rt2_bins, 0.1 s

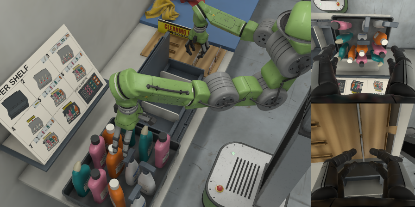R 488 -224 76, -1 3 -100, -100 7 1, 29, tips 18 -22 146, 18 23 146, -18 23 146, -18 -22 146. L 462 501 345, 0 0 -100, 0 100 0, 126, tips 18 74 147, 18 -74 147, -18 -74 147, -18 74 147. Base. Camera 125 1020 1311, 26 -55 -79, -90 -43 0

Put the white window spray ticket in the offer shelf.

0 128 128 127 128 128 130 196 128 128 128 128 128 128 128 128 128 128 128 128 128 128 128 128 128 128 0 128 128 128 128 128 128 128 128 128 128 128 128 128 128 128
